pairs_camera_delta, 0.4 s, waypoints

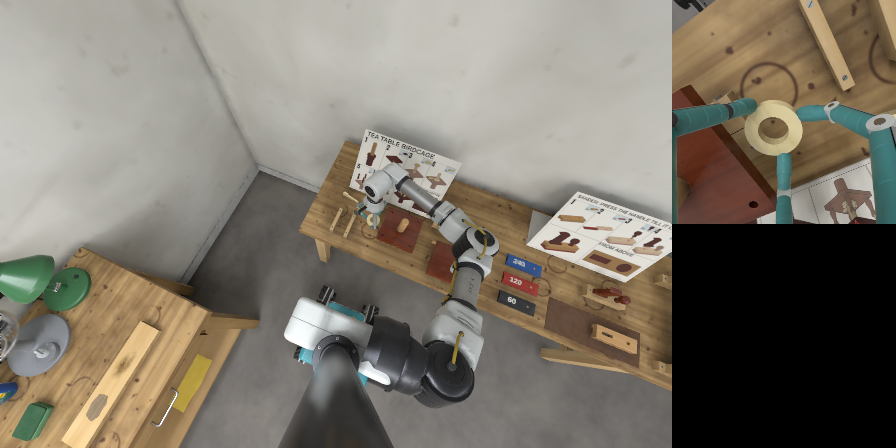R 154 -23 1180, 5 37 93, -9 -92 38, 50, tips 0 -36 199, 18 11 199, -33 19 199. Base. Camera 1982, 0 -36 -93

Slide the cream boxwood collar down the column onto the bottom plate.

position x=+6 y=-27 z=-53 rotation rx=+0.1 ry=+5.3 rz=+14.1 grip=-15 thumb thumb_x=+0 thumb_y=+7 thumb_z=-1 index index_x=-7 index_y=-6 index_z=-3 middle middle_x=+8 middle_y=-7 middle_z=-1 | base forward=+0 left=+0 turn_left=+0.0
